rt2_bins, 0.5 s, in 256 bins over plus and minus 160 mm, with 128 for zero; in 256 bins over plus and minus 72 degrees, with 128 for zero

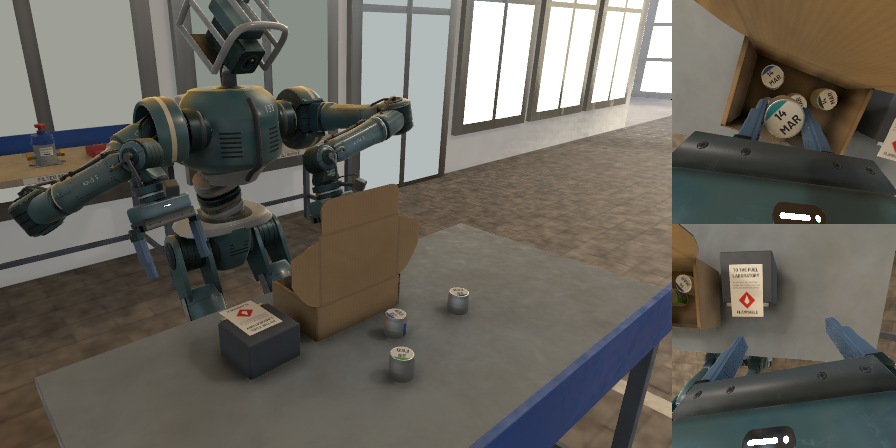R 406 -341 199, 36 8 -93, 25 -97 1, 110. L 464 25 145, 34 5 -94, 12 -99 -1, 46. Base. Camera 1256 -673 596, -71 61 -35, 65 76 0

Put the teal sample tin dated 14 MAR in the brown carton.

0 128 128 128 128 128 128 0 120 63 111 128 128 127 185 128 128 128
